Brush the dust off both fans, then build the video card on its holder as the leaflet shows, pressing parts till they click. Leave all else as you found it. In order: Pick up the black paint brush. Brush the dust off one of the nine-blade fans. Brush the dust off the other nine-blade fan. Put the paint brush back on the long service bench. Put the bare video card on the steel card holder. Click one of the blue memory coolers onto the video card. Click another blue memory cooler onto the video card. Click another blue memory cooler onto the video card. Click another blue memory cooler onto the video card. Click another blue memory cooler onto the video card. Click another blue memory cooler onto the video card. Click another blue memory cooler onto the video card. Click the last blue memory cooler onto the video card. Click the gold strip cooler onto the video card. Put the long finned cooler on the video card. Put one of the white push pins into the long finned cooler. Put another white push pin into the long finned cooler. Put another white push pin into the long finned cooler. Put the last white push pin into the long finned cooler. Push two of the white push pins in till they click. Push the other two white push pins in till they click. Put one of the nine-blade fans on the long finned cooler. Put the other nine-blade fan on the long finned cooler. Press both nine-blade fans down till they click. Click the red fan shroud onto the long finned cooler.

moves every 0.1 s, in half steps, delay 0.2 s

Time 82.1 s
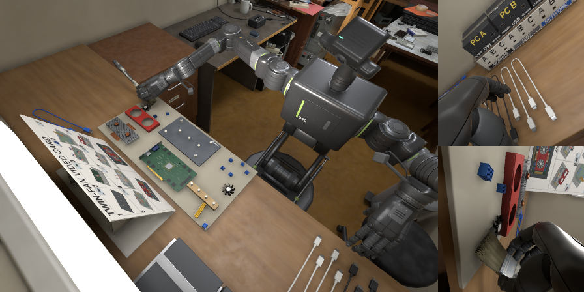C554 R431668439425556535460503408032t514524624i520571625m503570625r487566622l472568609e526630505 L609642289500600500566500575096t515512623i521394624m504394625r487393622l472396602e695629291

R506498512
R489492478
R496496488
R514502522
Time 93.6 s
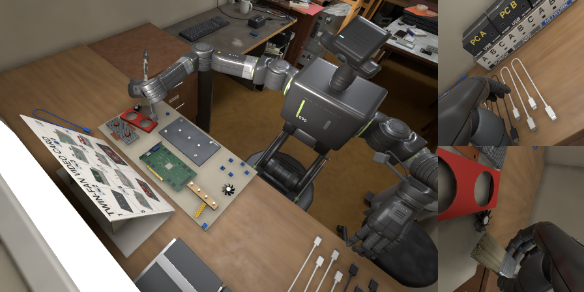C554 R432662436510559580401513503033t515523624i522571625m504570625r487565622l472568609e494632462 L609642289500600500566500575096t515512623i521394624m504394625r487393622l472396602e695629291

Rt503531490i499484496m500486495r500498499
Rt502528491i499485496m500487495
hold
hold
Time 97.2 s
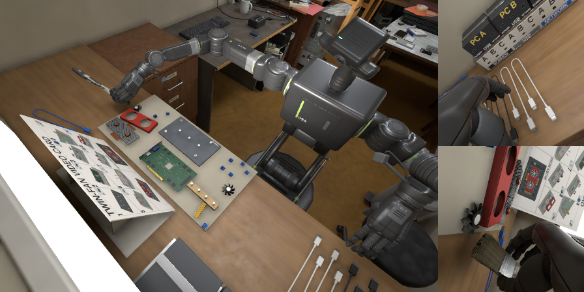C554 R406664428413550496508506401032t515523624i522571625m505570625r488565622l472568609e511630492 L609642289500600500566500575096t515512623i521394624m504394625r487393622l472396602e695629291

R530500502
R535496502
R537496503
R535496502
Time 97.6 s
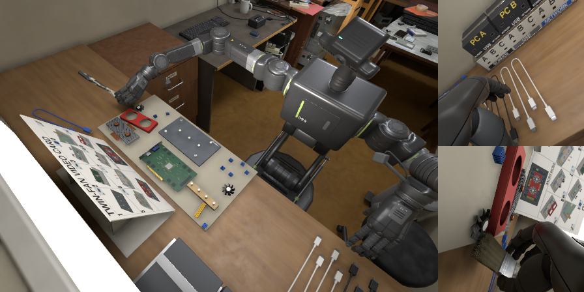C554 R411666428413550496508506401032t515523624i522571625m505570625r488565622l472568609e513630494 L609642289500600500566500575096t515512623i521394624m504394625r487393622l472396602e695629291

R536496501
R534496499
R529494500
R514480500
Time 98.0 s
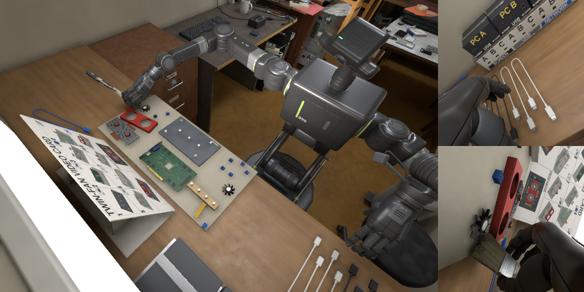C554 R417666429413550496508506401032t515523624i522571625m505570625r488565622l472568609e518628498 L609642289500600500566500575096t515512623i521394624m504394625r487393622l472396602e695629291

R503468502500506500500
R504470501501518498500e500494500
R512480501499528497500e502494501
R514484500499536497500e500498500
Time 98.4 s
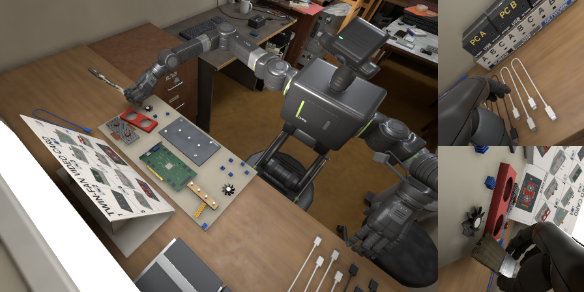C554 R420662429413550499505506400032t515523624i522571625m505570625r488565622l472568609e520627500 L609642289500600500566500575096t515512623i521394624m504394625r487393622l472396602e695629291

R518486502499540497500e497504498
R516484501498540499500
R513484502498536499500
R509490501498524499500
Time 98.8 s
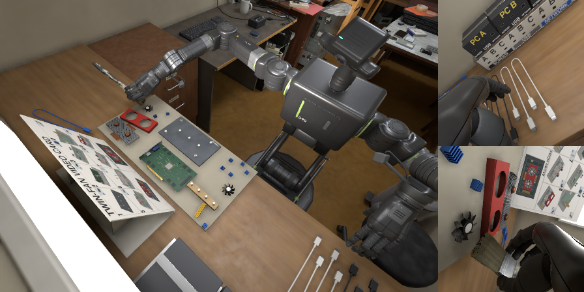C554 R423660430417552520481507402032t515523624i522571625m505570625r488565622l472568609e520627500 L609642289500600500566500575096t515512623i521394624m504394625r487393622l472396602e695629291

Rt504540484m499484494r500499499
hold
hold
R502502501496490502500r501496499
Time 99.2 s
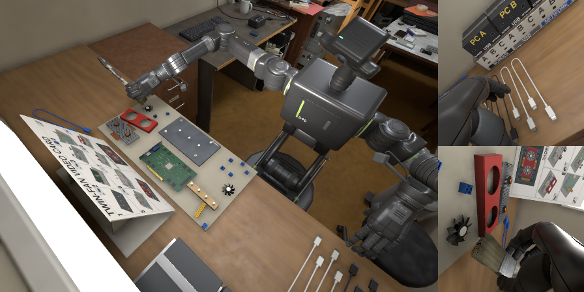C554 R424659431421553531468506406032t515523624i522571625m504570625r487565622l472568609e518627499 L609642289500600500566500575096t515512623i521394624m504394625r487393622l472396602e695629291

R501506503492478504500
R498512506489468505500
R498516506488464506500t502533488i499482495m501487495r500497499
R497520505488472506500t502531490i499484496r500498500
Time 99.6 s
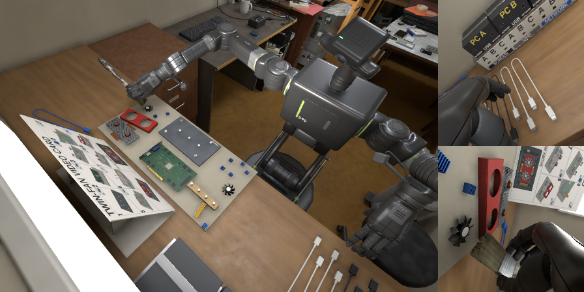C554 R424660431417552521477502403032t516523624i522571625m503570625r488564621l472568609e520627501 L609642289500600500566500575096t515512623i521394624m504394625r487393622l472396602e695629291

R495524504492484504500t502535488i499482495
R487530508t501529491i499485496m500488496r501499500
R479532510500498500500r500501500
R482518488
